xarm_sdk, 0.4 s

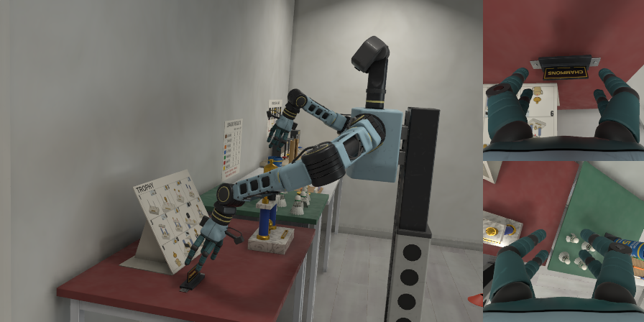R 455 -344 365, 41 -11 -91, 33 -91 26, 48, tips 19 -32 131, 19 32 131, -19 33 131, -19 -33 131. L 512 392 79, 38 -1 -93, 6 100 1, 101, tips 19 59 131, 19 -59 131, -19 -59 131, -19 59 131. Base. Camera 57 1757 587, 25 -96 -14, -96 -26 6
right.set_servo_cartesian([454.8, -343.8, 364.7, 164.3, -19.6, 25.2])
right.set_gripper_position(368)
right.move_thumb(18.6, -32.4, 130.9)
right.move_index(18.6, 32.2, 130.9)
right.move_middle(-18.6, 33.3, 131.4)
right.move_ring(-18.6, -33.1, 131.3)
left.set_servo_cartesian([511.6, 392.1, 79.2, 179.2, 22.1, 176.0])
left.set_gripper_position(770)
left.move_thumb(18.8, 58.7, 130.8)
left.move_index(18.6, -58.6, 131.1)
left.move_middle(-18.6, -58.9, 131.1)
left.move_ring(-18.6, 58.7, 131.0)
base.move(0.0, 0.0, 0.0)

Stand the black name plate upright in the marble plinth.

right.set_servo_cartesian([454.8, -344.3, 364.5, 164.3, -19.6, 25.2])
right.set_gripper_position(370)
right.move_thumb(18.6, -32.6, 130.9)
right.move_index(18.6, 32.5, 130.9)
right.move_middle(-18.6, 33.0, 131.3)
right.move_ring(-18.6, -32.8, 131.2)
left.set_servo_cartesian([512.5, 398.1, 73.4, 179.9, 22.1, 179.8])
left.set_gripper_position(773)
left.move_thumb(18.8, 59.3, 131.6)
left.move_index(18.6, -58.0, 131.1)
left.move_middle(-18.6, -58.9, 131.6)
left.move_ring(-18.6, 58.8, 131.5)
base.move(-0.1, -0.2, 0.0)
